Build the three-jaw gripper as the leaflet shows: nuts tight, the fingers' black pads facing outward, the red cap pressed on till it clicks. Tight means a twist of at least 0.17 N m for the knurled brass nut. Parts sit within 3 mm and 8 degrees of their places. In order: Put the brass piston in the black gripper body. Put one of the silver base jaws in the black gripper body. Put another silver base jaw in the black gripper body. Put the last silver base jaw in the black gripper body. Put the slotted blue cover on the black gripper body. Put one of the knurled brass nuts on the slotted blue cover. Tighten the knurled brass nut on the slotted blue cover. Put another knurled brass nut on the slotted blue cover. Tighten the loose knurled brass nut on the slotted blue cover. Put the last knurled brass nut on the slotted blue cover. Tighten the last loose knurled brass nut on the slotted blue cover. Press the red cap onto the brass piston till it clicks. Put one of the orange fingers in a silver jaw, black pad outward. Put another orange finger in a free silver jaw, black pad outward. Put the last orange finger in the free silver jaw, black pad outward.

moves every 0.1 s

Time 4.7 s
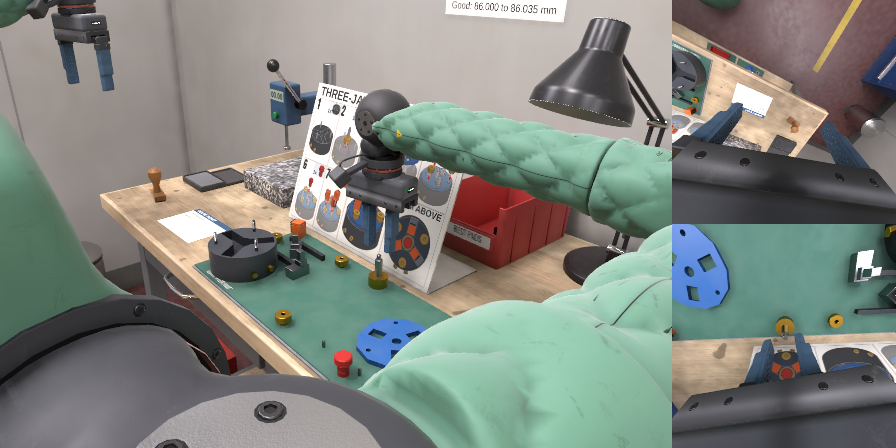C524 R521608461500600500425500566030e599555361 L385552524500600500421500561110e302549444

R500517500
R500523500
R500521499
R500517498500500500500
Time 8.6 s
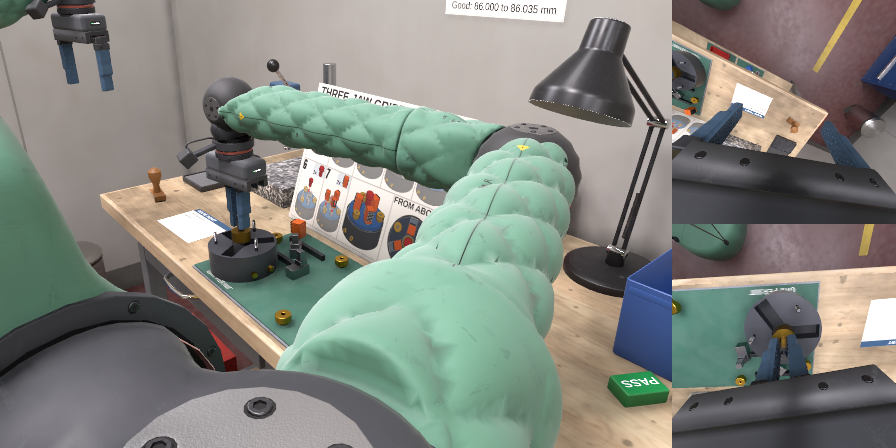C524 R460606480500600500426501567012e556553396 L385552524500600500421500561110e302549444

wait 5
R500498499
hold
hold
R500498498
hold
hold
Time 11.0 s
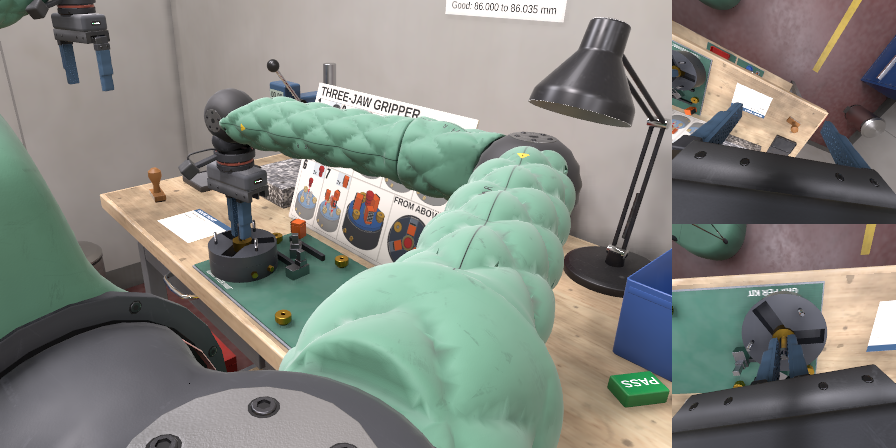C524 R460611479501600500426501567012e556555396 L385552524500600500421500561110e302549444

R500502499
R500501499
R500500498
R500499498
hold
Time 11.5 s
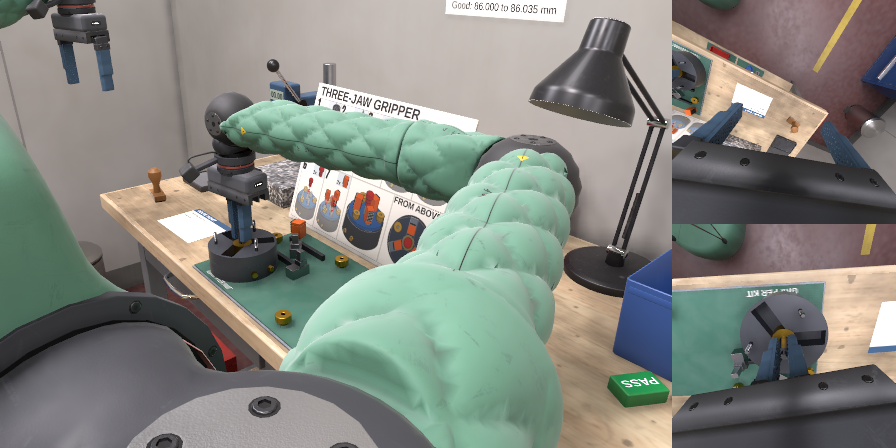C524 R460612479500600500426500567012e556556396 L385552524500600500421500561110e302549444

hold
R500499498500500500514
R500499498500500500511
hold
R500499499
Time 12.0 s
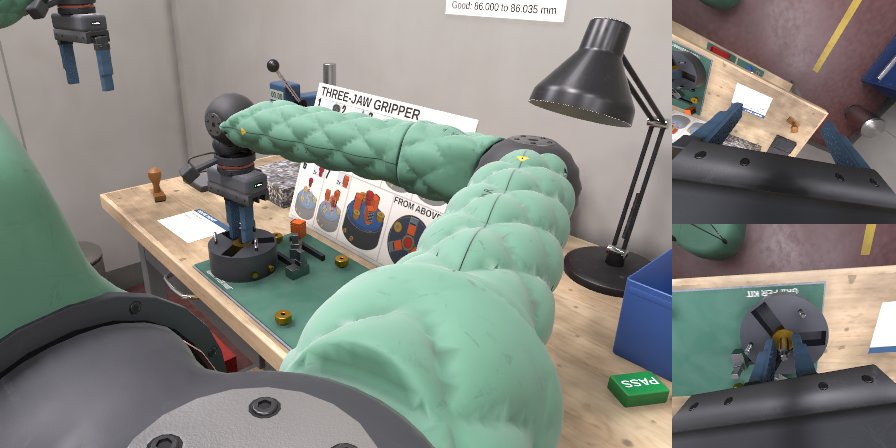C524 R460613479500600500426500567023e556556396 L385552524500600500421500561110e302549444

R500493499
R500483498
R505471497501500500505
R513464495501501500500
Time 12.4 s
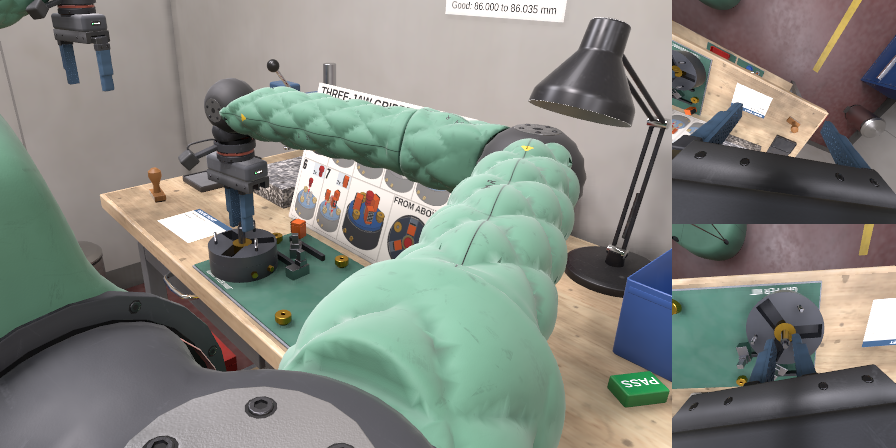C524 R461605479500600500426500567027e557553396 L385553524500600500421500561110e302549444

R527471492500503500500
R542486488500505500500
R551501486500506500500
R549510486500505501500
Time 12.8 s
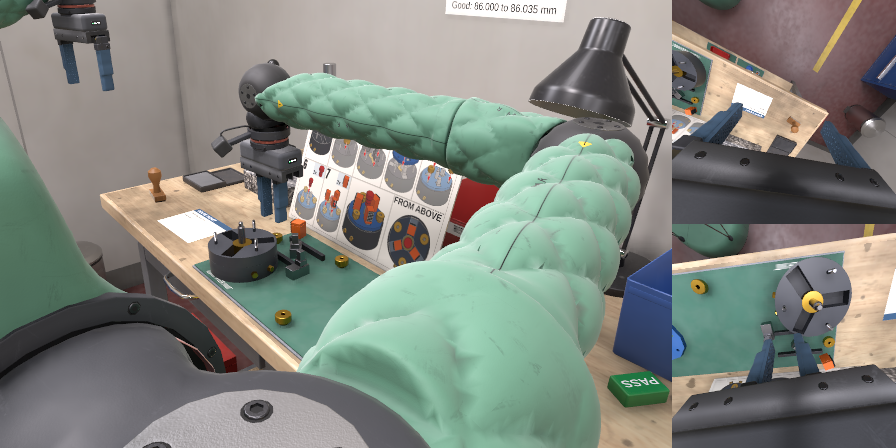C524 R478601474500600501430500572028e569550388 L386552523500600500421500561110e302549444

R538517489500504500500
R523522493500503500500
R509522496
R503517498
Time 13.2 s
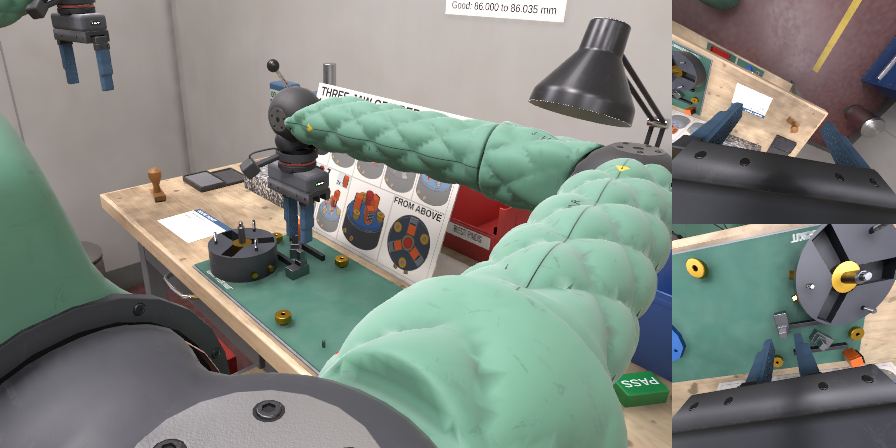C524 R487610472500600500433499574028e577555383 L385552524500600500421500561110e302549444

R500509498
R500503498
R501500498
hold
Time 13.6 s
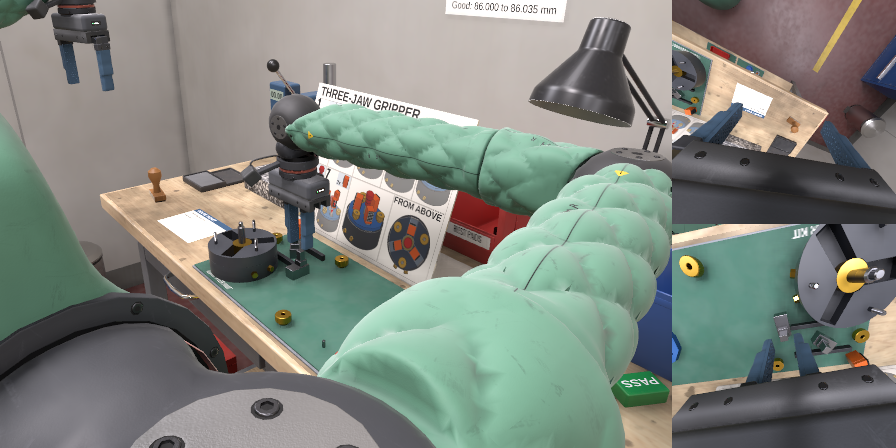C524 R487612472500600501433499574028e577556382 L385552524500600500421500561110e302549444

hold
hold
R499504499500501500500
R500510498
R500513498499501500500
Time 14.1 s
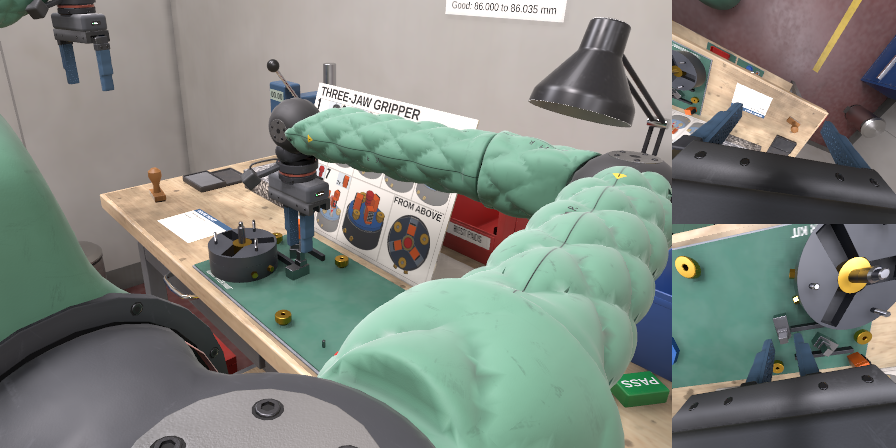C524 R487614472500600500434500575028e577557382 L385552524500600500421500561110e302549444

R501512498
R500509499
R501506499
hold
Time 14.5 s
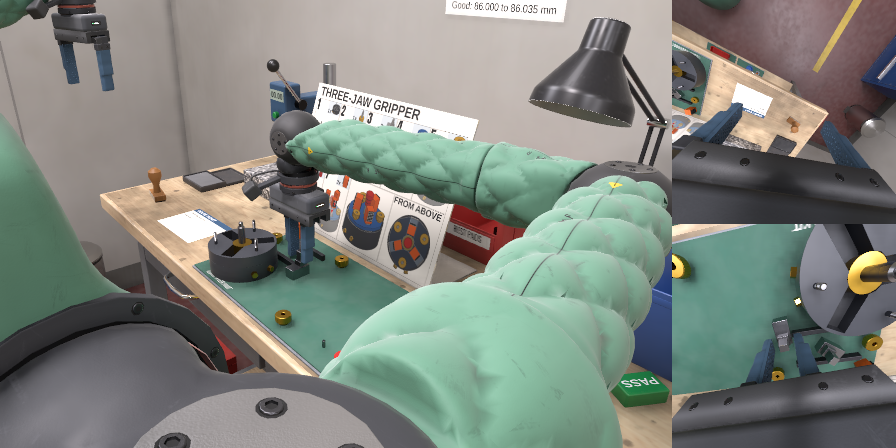C524 R487619472500600499434500575028e577560382 L385552524500600500421500561110e302549444

hold
R500498498500500499472
hold
hold
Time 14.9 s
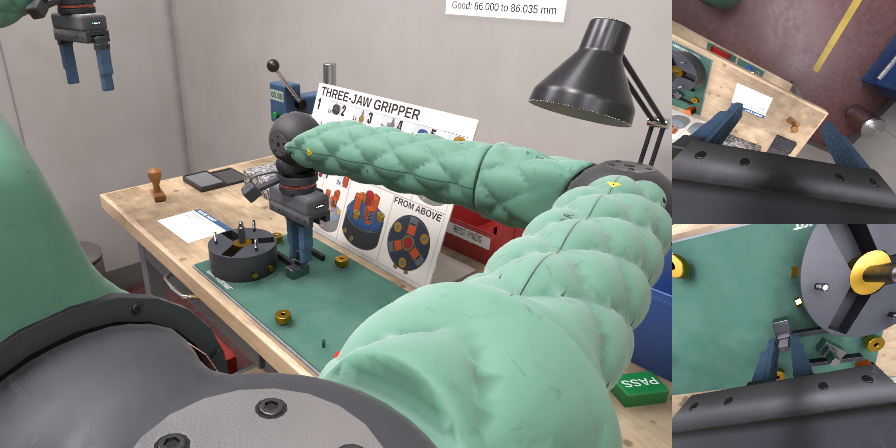C524 R487619472501600499434501575012e576560383 L385552524500600500421500561110e302549444

hold
R500497499
R500487499
R500475499
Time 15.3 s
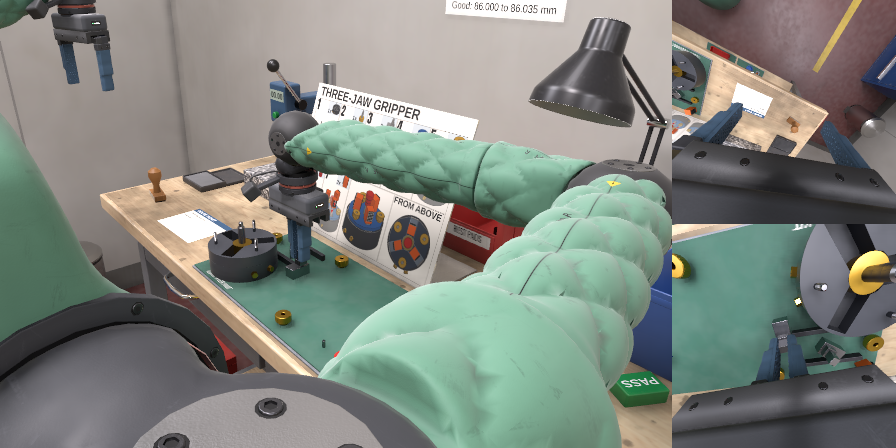C524 R487618472501600499434501575011e576559383 L385552524500600500421500561110e302549444

R500460498
R498450498500499501500
R489449498501495501500
R479455498500489500500
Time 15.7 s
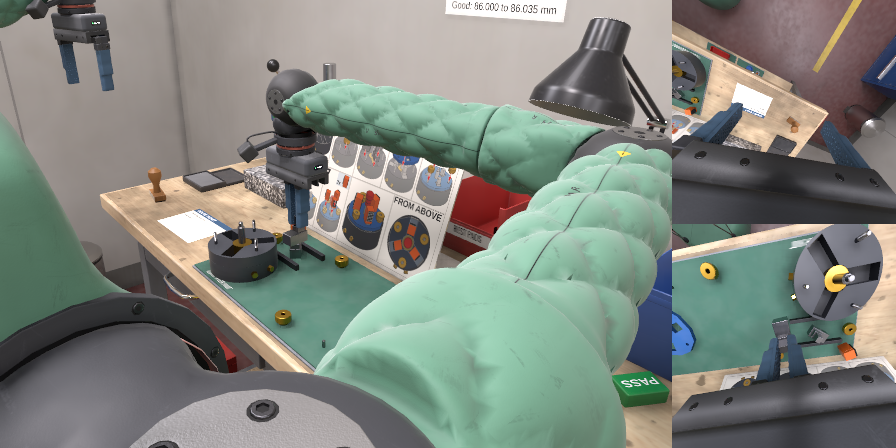C524 R485600472500600500432500573011e576550383 L385552524500600500421500561110e302549444

R469471499500484499500
R462483499500482500500
R460492499500481500500
R460495499500481500500
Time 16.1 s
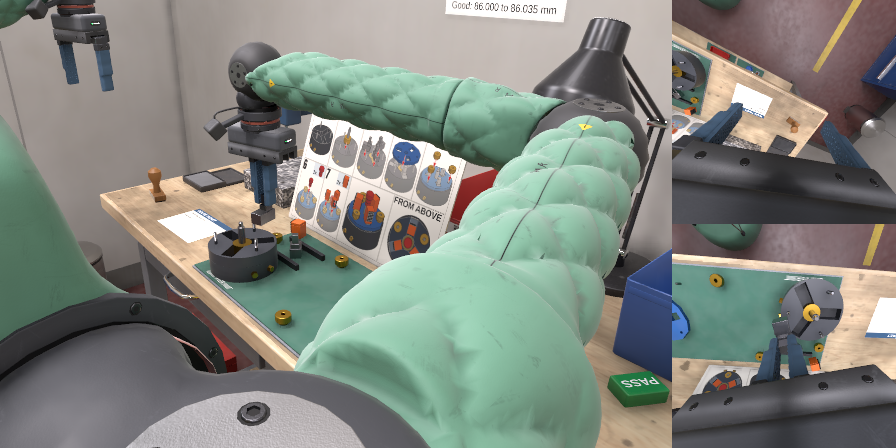C524 R471592472501600500416501554011e566545390 L385553524500600500421500561110e302549444

R463504498500482500500
R467514498500485501500
R479524498501490501500
R492527499
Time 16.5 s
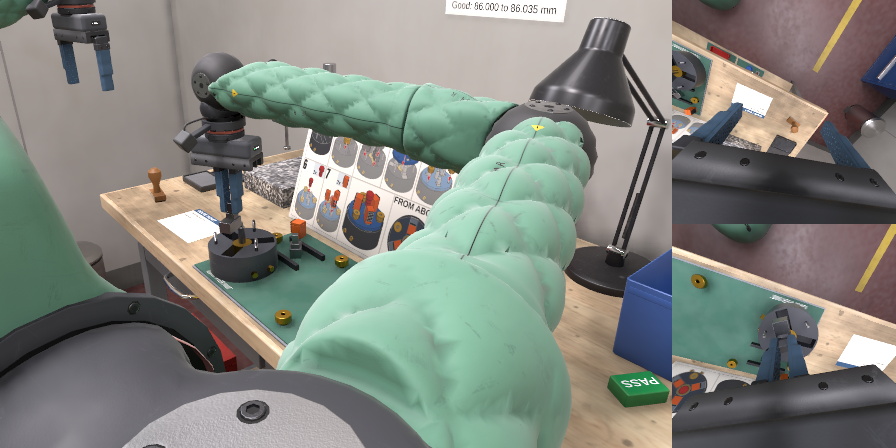C524 R457597472500600500406500535011e558548395 L385552524500600500421500561110e302549444

R501523498
R501514498
R501506498
hold
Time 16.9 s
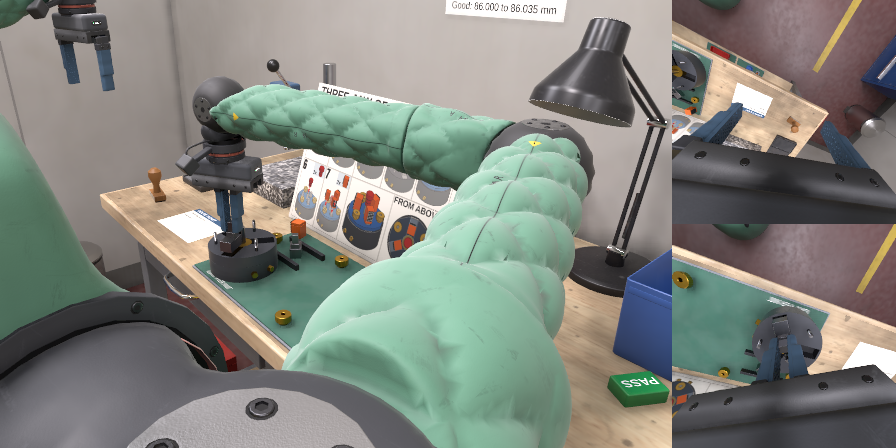C524 R457605472500600500406500534011e558552395 L386552524500600500421500561110e302549444

R500498498
hold
hold
hold
hold
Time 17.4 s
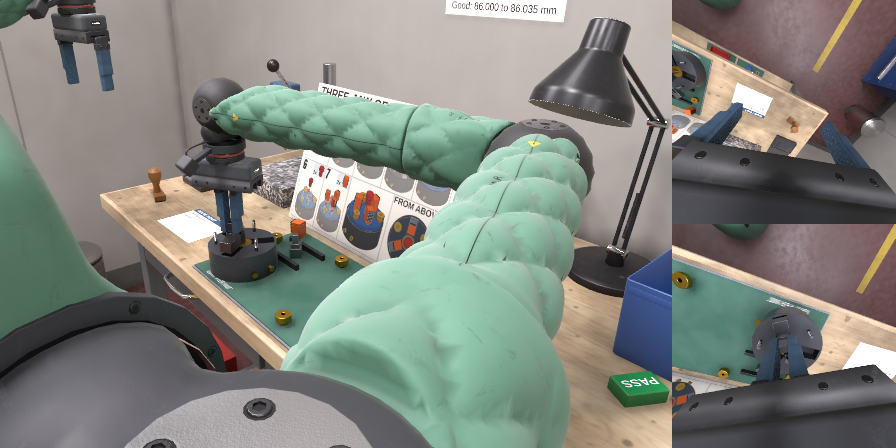C524 R457605472500600500406500535011e558552395 L385552524500600500421500561110e302549444

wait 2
R500499499
R501500499
R501500499499501500500
R501500498
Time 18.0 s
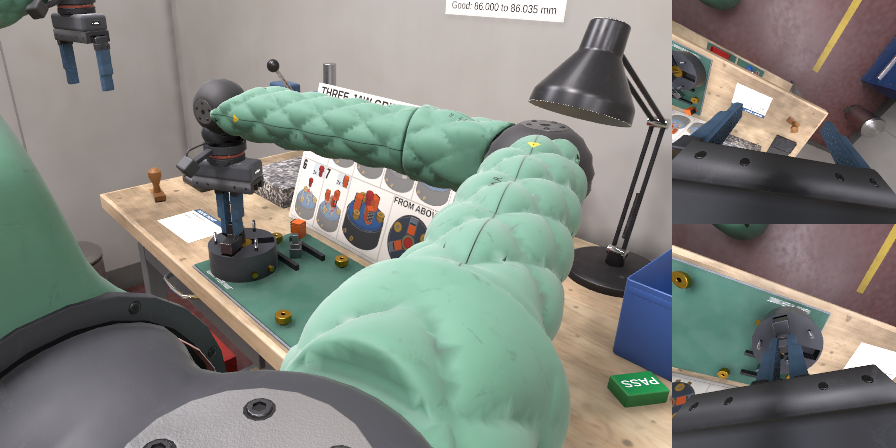C524 R458606473500600500406500535011e558552395 L385552524500600500421500561110e302549444

R500500498500500500500
R501501498
R500502498
R500503498
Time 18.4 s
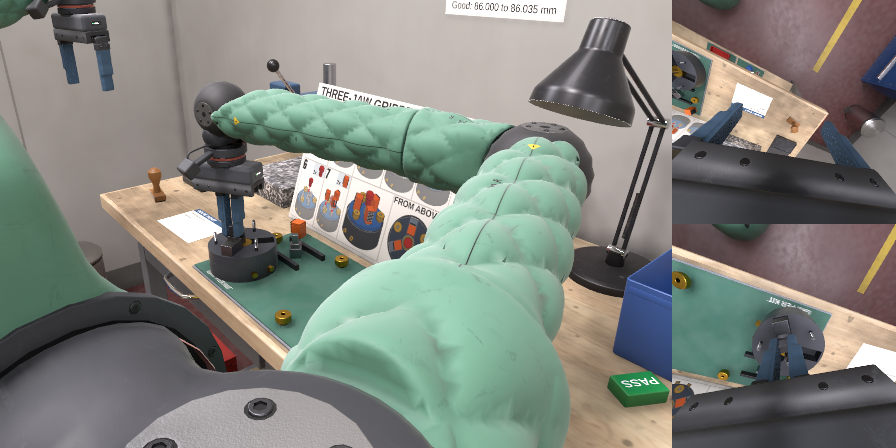C524 R458607472500600500406500535011e558553395 L385552524500600500421500561110e302549444

R500504499
R500503499
R500503498
R500503498
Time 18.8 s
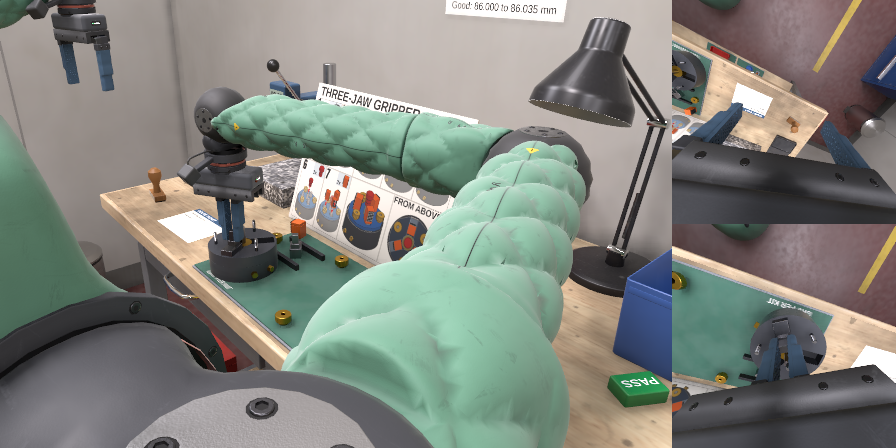C524 R457609472500600500406500535011e558554395 L385552524500600500421500561110e302549444

R500503498
R500502499
R500501499
R500500499
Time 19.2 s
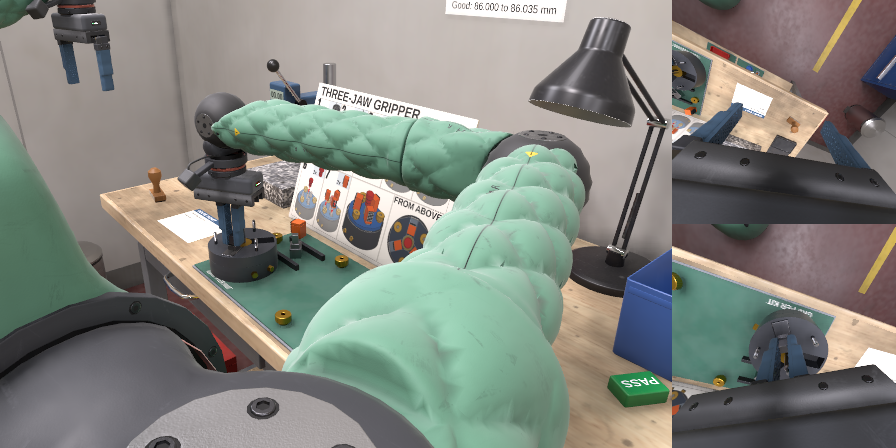C524 R457611472500600500406500535011e558555395 L385552524500600500421500561110e302549444

R500499498
hold
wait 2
R501499499500500500515
R501499499500500500506
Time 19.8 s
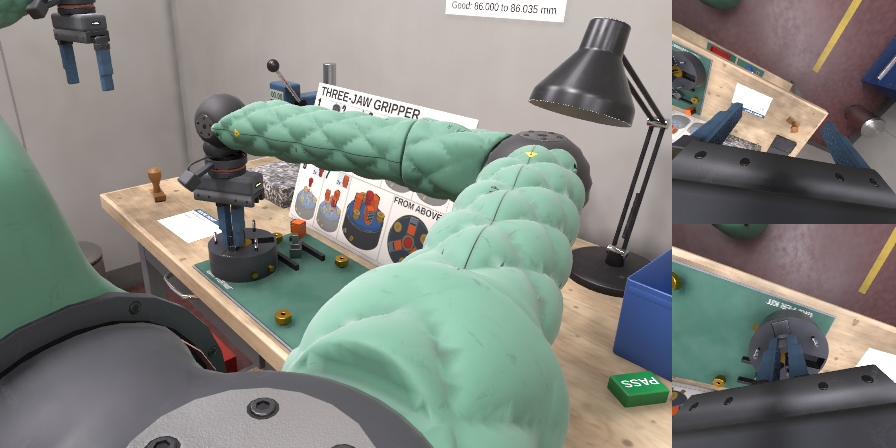C524 R458612472500600500406500535011e558555395 L385552524500600500421500561110e302549444

hold
R500499498
hold
hold
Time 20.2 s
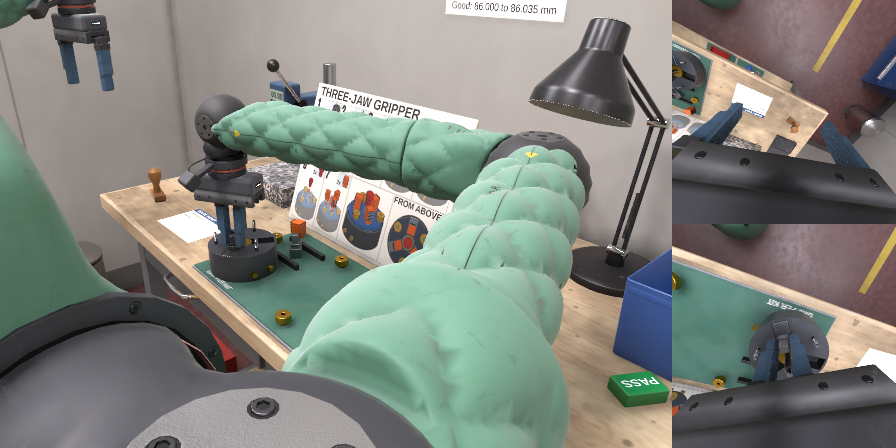C524 R458612472500600500406500535017e558555395 L385552524500600500421500561110e302549444

R500492498
R500481498e494499503
R506472503500498500511
R516467509500494500500
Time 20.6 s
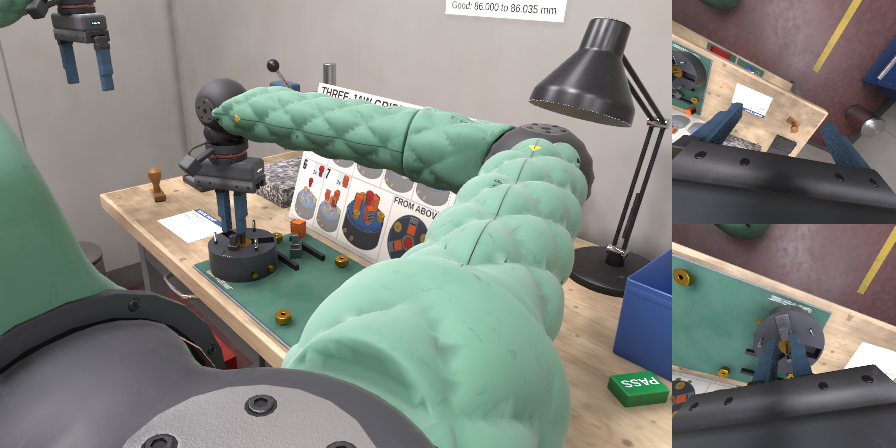C524 R459604473500600500406501533025e558553395 L385552524500600500421500561110e302549444

R529474517500489500500
R539488524500484500500
R544501527500482500500
R544509527500482500500
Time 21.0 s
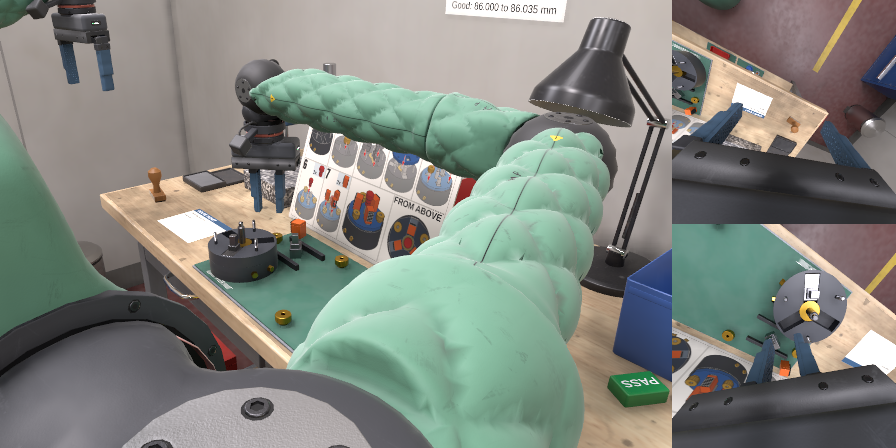C524 R475600484500600499401500511028e563549392 L386552524500600500421500561110e302549444

R536516522501485500500
R522523514501489500500
R509522505
R503517500
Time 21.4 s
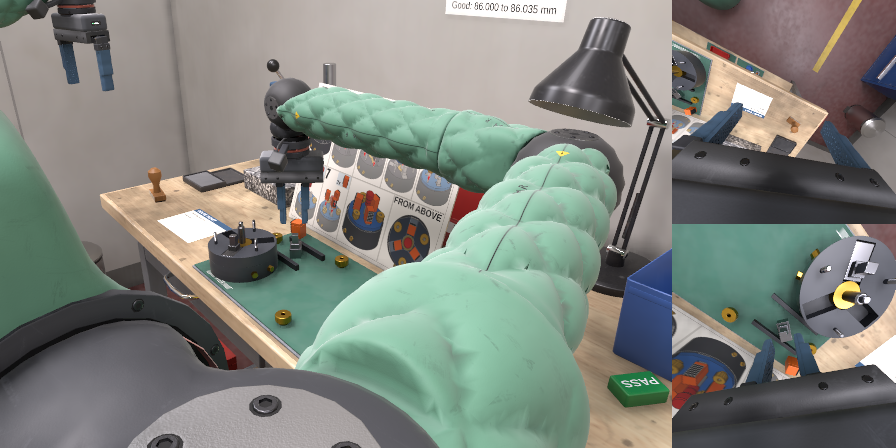C524 R483610489500600499400500498028e565553391 L385552524500600500421500561110e302549444

R501510498
R500504498
hold
hold
R500498499500499500500
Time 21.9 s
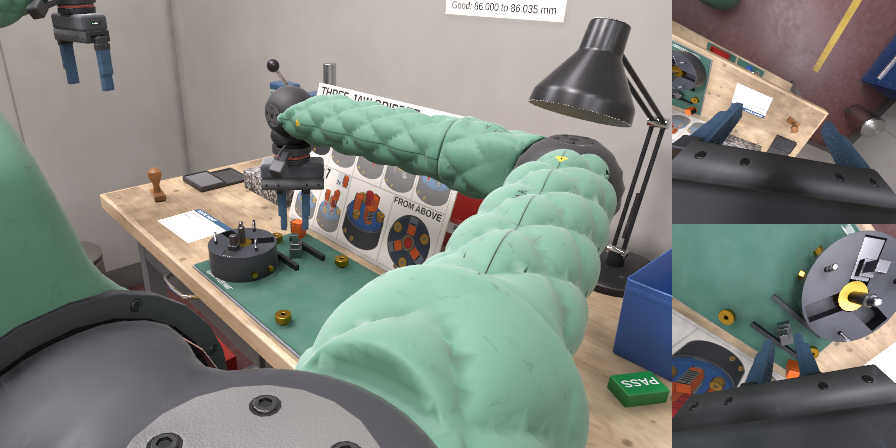C524 R484612489500600500400500498028e565555391 L385552524500600500421500561110e302549444

hold
hold
hold
R500504498
R500510498
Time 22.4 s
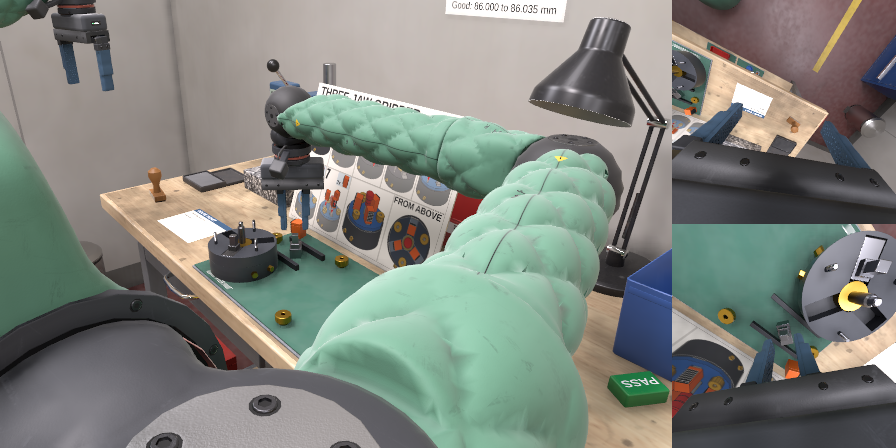C524 R483612489500600500400500497028e565555391 L385552524500600500421500561110e302549444

R500513498
R500512499501500500500
R500510499
R500507498500500500472
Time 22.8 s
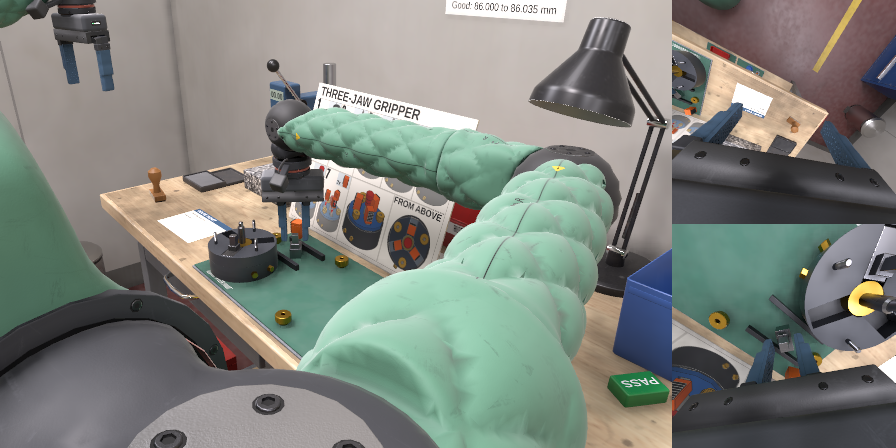C524 R483618489500600500400500497028e564558391 L385552524500600500421500561110e302549444

hold
hold
hold
R500496499
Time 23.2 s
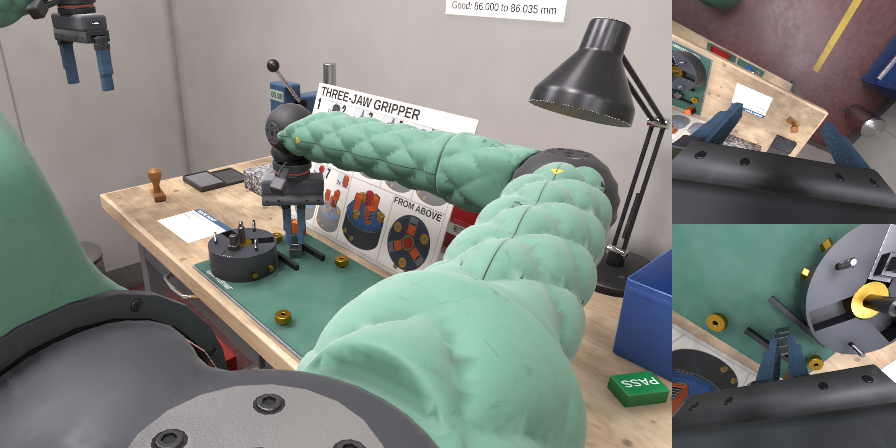C524 R483619489500600500400500497011e564559391 L385552524500600500421500561110e302549444

R500486499
R500474499
R500459498
R500450497500503500500
